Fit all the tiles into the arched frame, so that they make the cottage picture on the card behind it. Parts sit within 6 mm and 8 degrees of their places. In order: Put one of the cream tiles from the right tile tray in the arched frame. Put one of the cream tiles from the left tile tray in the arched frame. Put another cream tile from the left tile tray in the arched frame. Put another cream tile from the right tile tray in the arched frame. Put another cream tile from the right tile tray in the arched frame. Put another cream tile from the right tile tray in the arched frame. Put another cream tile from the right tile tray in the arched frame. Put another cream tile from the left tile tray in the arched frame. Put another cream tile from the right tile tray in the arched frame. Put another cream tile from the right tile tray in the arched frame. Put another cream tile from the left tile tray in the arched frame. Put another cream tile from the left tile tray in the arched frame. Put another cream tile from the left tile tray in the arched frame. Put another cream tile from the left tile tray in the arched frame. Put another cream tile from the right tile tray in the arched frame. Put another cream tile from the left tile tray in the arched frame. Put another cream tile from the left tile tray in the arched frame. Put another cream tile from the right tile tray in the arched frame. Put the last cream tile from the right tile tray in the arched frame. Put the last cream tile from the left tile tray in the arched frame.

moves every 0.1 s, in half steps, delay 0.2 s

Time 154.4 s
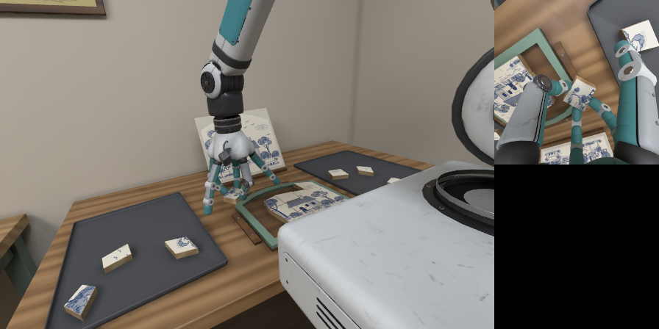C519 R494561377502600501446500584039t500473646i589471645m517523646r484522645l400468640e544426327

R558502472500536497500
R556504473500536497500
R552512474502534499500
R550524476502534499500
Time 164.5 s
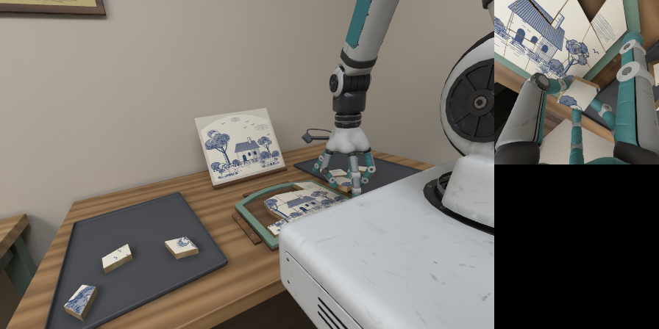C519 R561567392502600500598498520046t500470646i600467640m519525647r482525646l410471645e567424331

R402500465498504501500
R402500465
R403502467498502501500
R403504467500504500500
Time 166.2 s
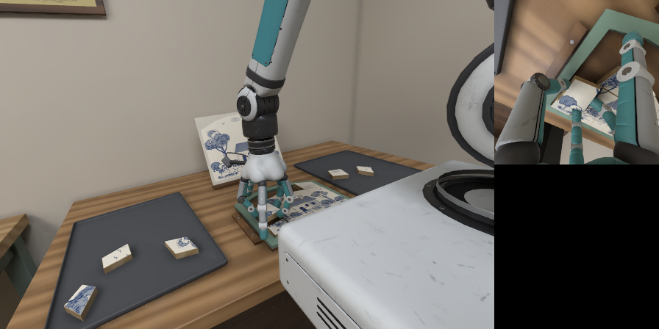C519 R511573374503600499599497514046t500470646i600467640m519525647r482525646l410471645e546426331

R504506499
R509502498
R512500495499500498500
R507498499495500494500
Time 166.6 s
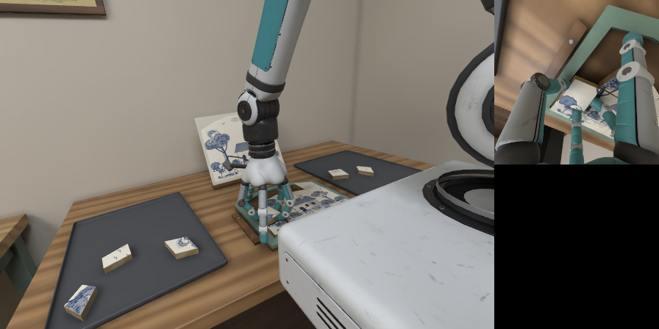C519 R511576374503600499599497514046t500470646i600467640m519525647r482525646l410471645e544427332

R501500502491500487500i500501500m495495497r504497498
R498500501490500485500
R497500503491500487500i499501501
R498498501494500492500i497501501
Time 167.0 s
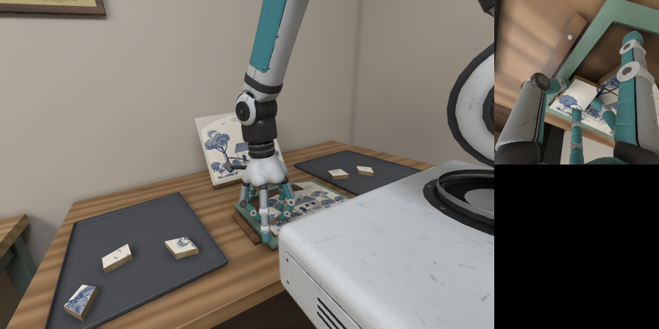C519 R512576374510599494599491514045t500469646i600468640m519525647r483524646l410471645e542429335

R502498499497500497500
hold
Ri495501502
Ri494502503
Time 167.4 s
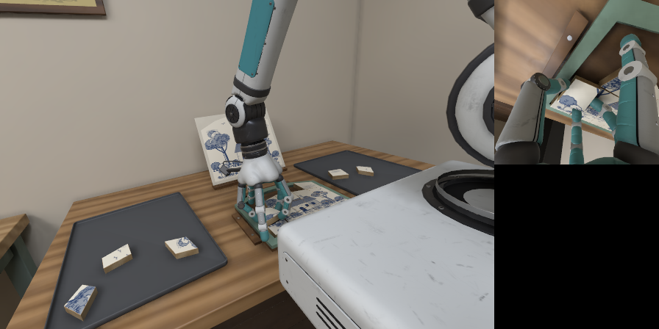C519 R512576374515598490598486514045t500470646i596469642m519525646r482524646l410471645e540430336

hold
R503498500
R504498502
hold
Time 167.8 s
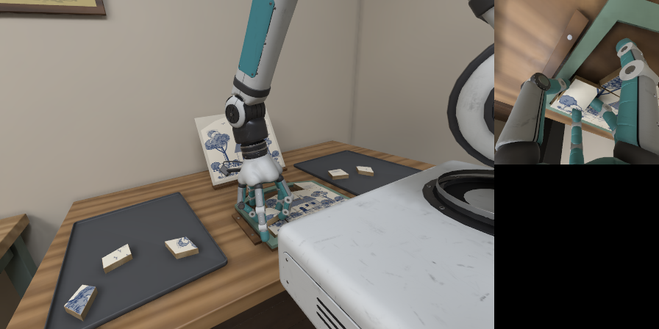C519 R512576374515598490598486514045t500470646i591471644m519525646r482524646l410471645e540430336

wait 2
R503500497t500503499m498497499r502499499
Rt500499500m500499500r501500500
Rm500501500r500501500
Rm500501500r499501500
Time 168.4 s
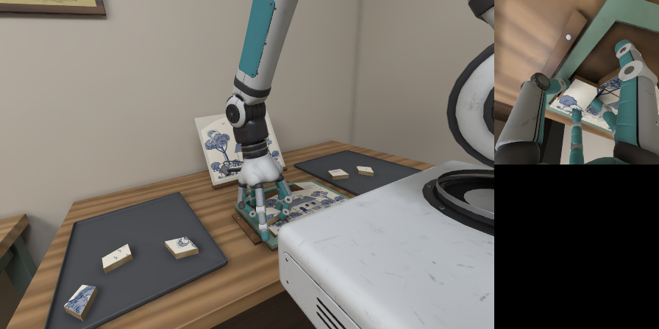C519 R512576374515598490598486514046t500469646i590471644m519525646r482525646l410471645e540430336

Rt500499500m501502500r499501500
Rr499501500
R503498500t500496500m503504500r498503500
R503496500
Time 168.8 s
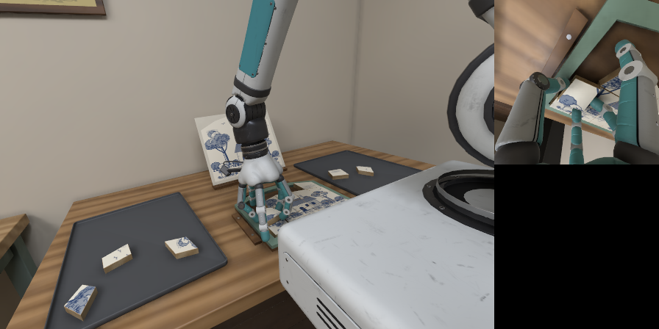C519 R512576374515598491598486514048t500468647i590471644m519526646r481526646l410471645e540430336

R502492499t500496500
R500486497t500499500i508497495m500501500l491497495
R495476494i515495491r499501500l487496492
R485466489501500502500t500502500i521493485r501499500l479493485
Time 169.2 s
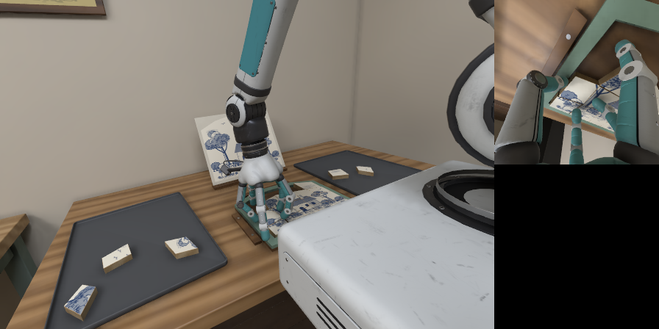C519 R512575374515598491598486514056t500463647i591471644m522530646r480528646l410471645e541430335

R466466479501500504500t500501500r500500501
R449474468502498506500t500504499i507498495m498497499r502497499l492497494
R430482458504498507500t500501500i503499497m500499500r500499500l496499497
R419488451504500507500
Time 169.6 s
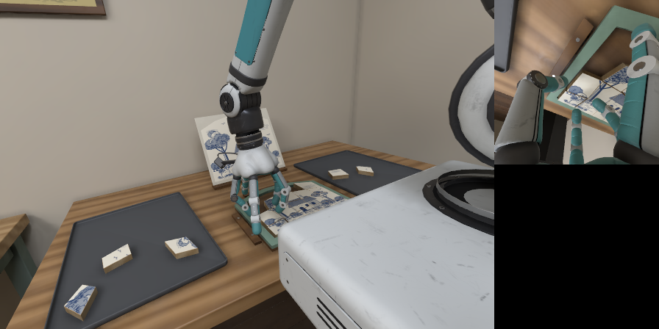C519 R506569371513599491598488514055t500465646i611464631m522530646r480528647l390464631e542427329

R415494449504500507500t500502500i499500500m499499500r502498500l500500501
R415498449504498507500t500501500i501499499m500500501r501500500l500500499
R416498448504498507500
R416498448505498509500i501500500m499499500r499501500l499499499
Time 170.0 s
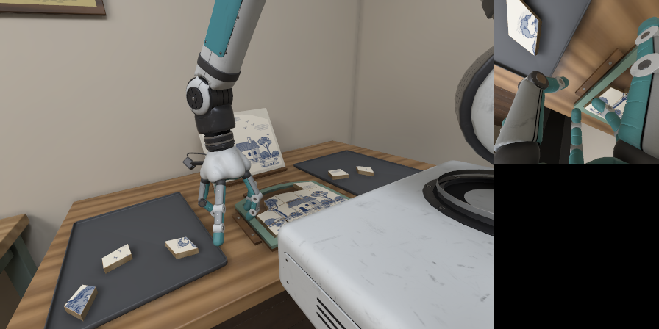C519 R490567362509599495599492515052t500466646i612464630m521528646r480527646l387463629e538427325

R415498449503498510500t500499500l496499496
R415498449502498509500l496499496
R415498449504500507500l498499498
R416500448502500506500l497499497
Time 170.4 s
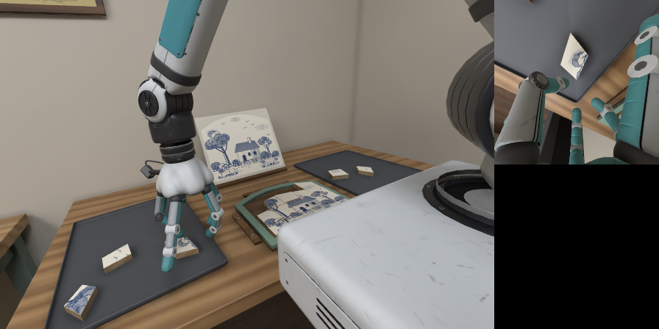C519 R471567350504600498599496516051t500467646i613463629m520528646r481527646l389464631e531429321

R416502448l498499498
R415504449500498503500l499500499
R415508449
R419512451498498501500
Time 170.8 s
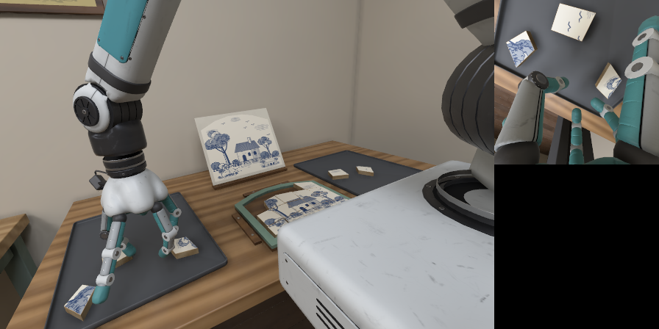C519 R451567339501600500599499516052t500466646i613464629m520527646r480527646l388463630e521434317

R431516459
R446518467l498499498
R465516477
R481512487501498502500
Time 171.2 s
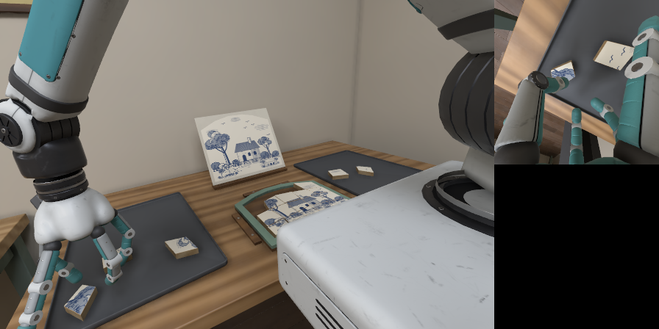C519 R433570328501600500598499518052t500466646i613464629m520527646r480527646l389464631e510442314

R493506495
hold
R503496500498500501500
hold
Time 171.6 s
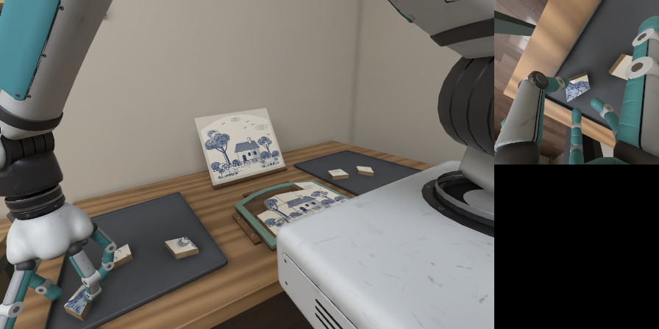C519 R427574325501600500598499519052t500466646i613464629m520527646r480527646l387463629e505446313

hold
R500510497
R499520496501498502500
R500524497
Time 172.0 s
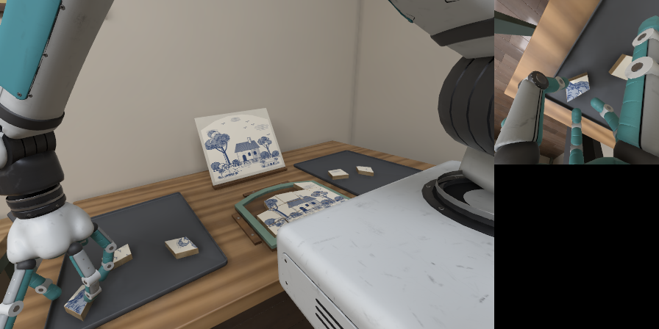C519 R427573325500600500598500519052t500466646i613464629m520527646r480527646l387463629e506446313

R502520499500500500500t500501500m499499500r501499500
R503514500t500504500m497497500r503497500
R503506500m497497500
R502502499t500504500m498496500r502496500
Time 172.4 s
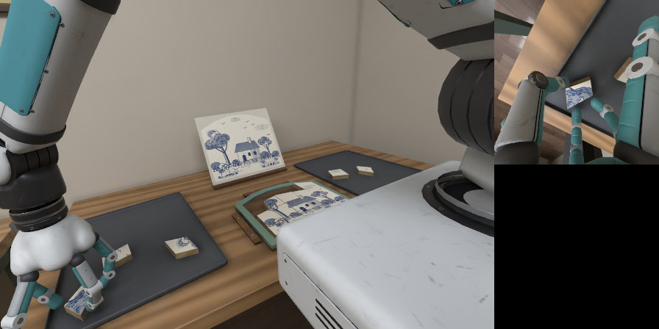C519 R427579325500600500598500519051t500466646i613464629m520527646r480527646l387463629e503448313

Rt500504500m498496500r502496500
Rt500504500m498496500r502496500
Rt500500499m499500500r501500500
Rt500503499i499500501m498498499r502498499l502501501
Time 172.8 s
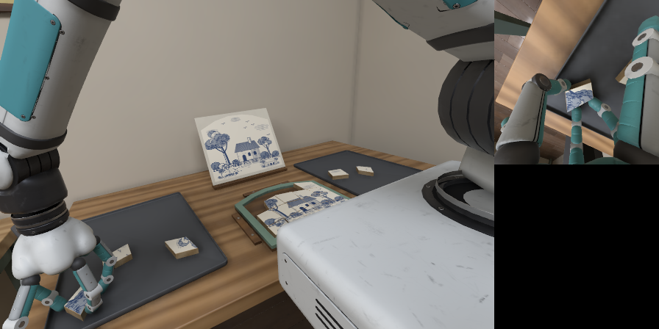C519 R427580325500600500598500519041t500472646i613464629m517523646r483523646l387463629e502449313

R503492500t500506497i495501504m497496497r503496497l505502505
R503482500i493502506m498496498r502496498l508503507
R506468500t500506498i494502505m498496498r502495498l507502506
R510456505500496500500i494502505l506502505
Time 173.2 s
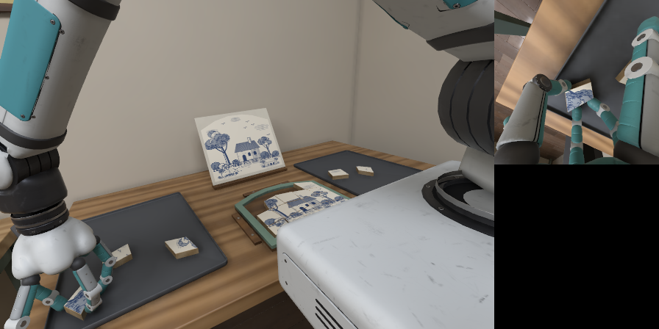C519 R427579325500600500598500519038t500473646i611464631m515522646r485522646l390464632e503449313

R519452513500486500500i494502505l505502504
R532458522500476500500i494502504
R542470530500468500500
R547482533500464500500
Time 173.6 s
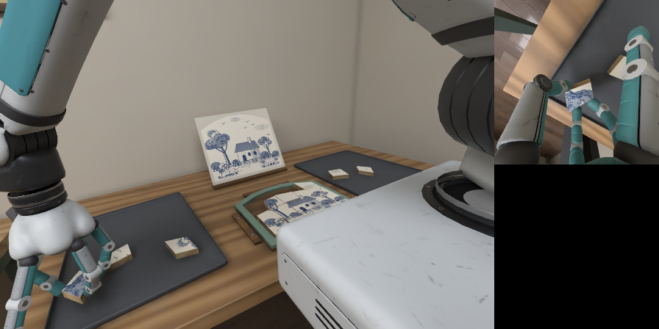C519 R428571326500600500597500524037t500473646i604466637m515522646r485522646l398467638e507444313

R548492535500464500500i495502503r501495499l501500501
R548496535500464500500i494502504m499497499
R548498538502462499500
R547498536502462499500
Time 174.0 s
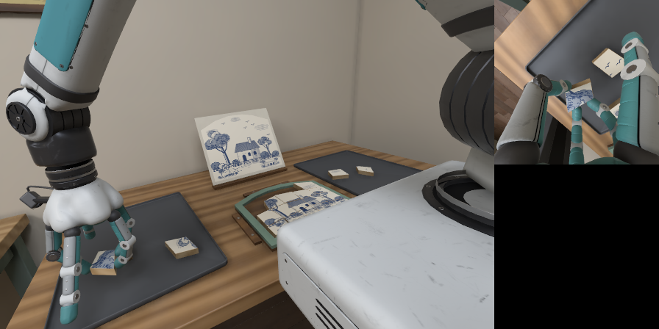C519 R439567335500600500586500551037t500473646i597468641m515522646r485522646l400468640e516438317

R548498535500464500500
R548498535500464500500
R548498535500462500500
R550498536500462500500
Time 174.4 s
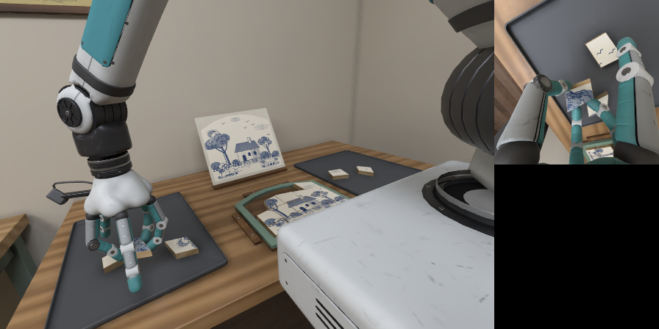C519 R448567342500600500571500571037t500473646i593470644m515522646r485522646l401468640e520435319

R550498536499464498500
R547498536499464498500
R548498535497462497500
R548498535497462497500
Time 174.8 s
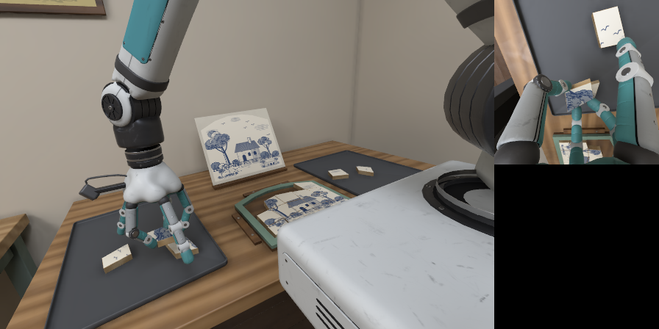C519 R458567350500600499548501588037t500473646i593470644m515522646r485522646l401468640e525433322

R547498536497462497500
R547498536496464498500i501500499r501494498
R548498535496464498500
R548498535496462498500i500500499m500497500
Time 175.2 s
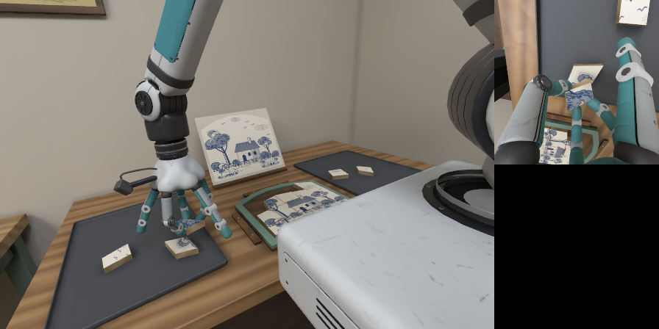C519 R468567358502600497520502598037t500473646i593470644m515522646r485522646l401468640e529431325

R548498535497462500500i498501501
R547498536496464501500i497501502
R547498536494464500500i496501502m500496499
R548498535496462498500
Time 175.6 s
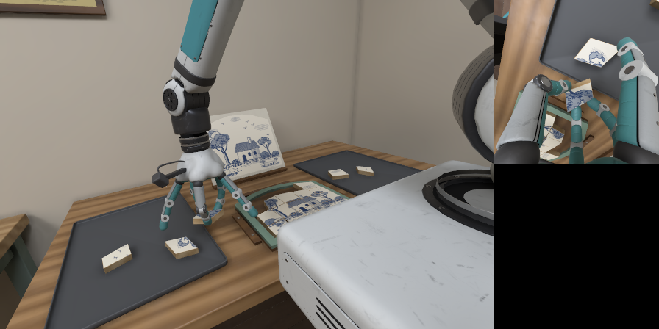C519 R479567366504600495492506600037t500473646i593470643m515522646r484521646l401468640e533430329

R548498535497462500500i499500500
R548498535496464501500
R548498535494464500500
R547500536494462500500
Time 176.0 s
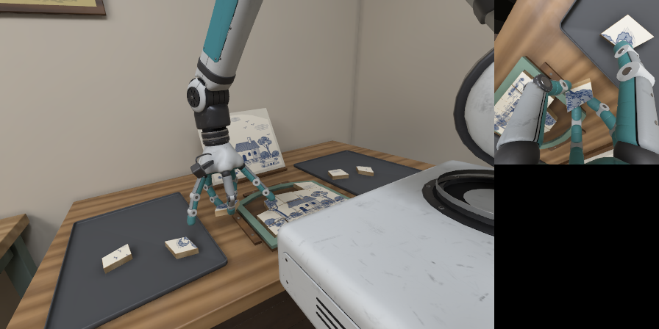C519 R489567374506600492464509593037t500473646i589471645m515521646r484521646l401468640e537430332

R547504536496462501500
R548508535496464501500
R542512530496470501500
R532516522496476501500
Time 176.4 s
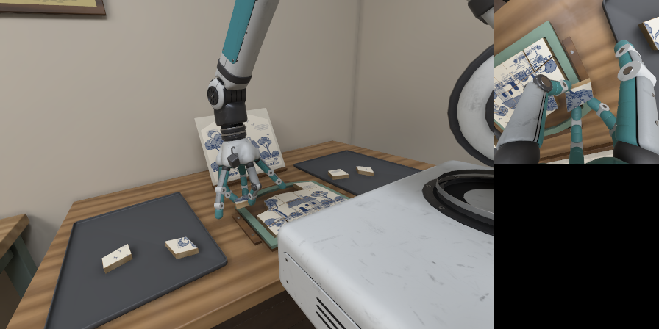C519 R499568383508599490440513579037t500473646i590471645m515521646r484521646l401468640e539431336

R520520514497484500500
R512518508500492500500
R507510502500496500500
hold
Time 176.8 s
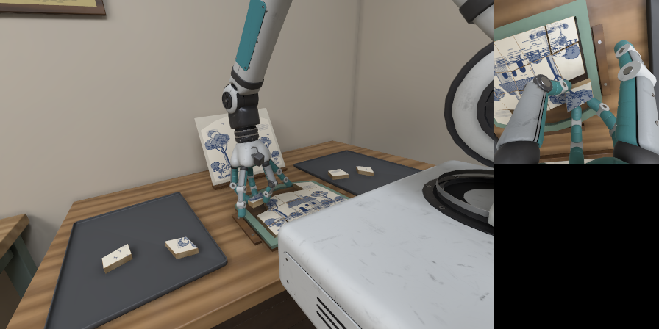C519 R506571388509599488426515565037t500473646i590471645m515521646r484521646l401468640e540433341

hold
R501502502498502504500
R500508506497504508500
R501510504
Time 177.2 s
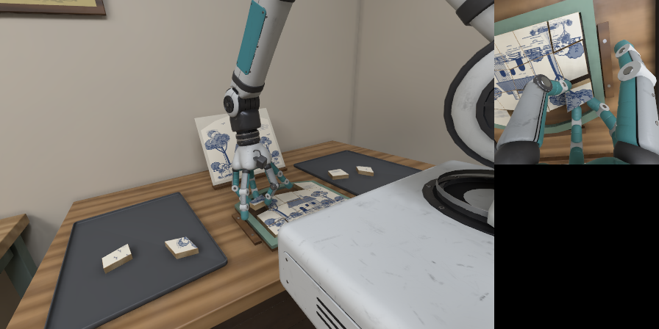C519 R506573388509599488425515564037t500473646i590471645m515521646r484521646l401468640e540434342

R503510500
R503508497
R503506497
R508504494
